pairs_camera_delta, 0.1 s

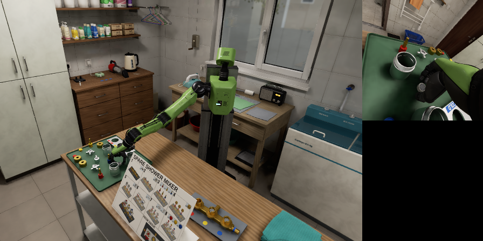R -384 262 1463, -3 88 47, -100 -1 -5, 34, tips 15 22 124, 24 71 126, 6 71 125, -10 40 66. Base. Camera 1775, 3 -88 -47

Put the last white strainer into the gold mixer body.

position x=-1 y=-1 z=+1 rotation rx=+0.0 ry=-0.2 rz=+0.4 grip=-10 thumb thumb_x=+0 thumb_y=+6 thumb_z=+0 index index_x=+0 index_y=-5 index_z=-1 middle middle_x=+0 middle_y=-4 middle_z=-1 ring ring_x=+0 ring_y=+0 ring_z=-1 | base forward=+0 left=+0 turn_left=+0.0
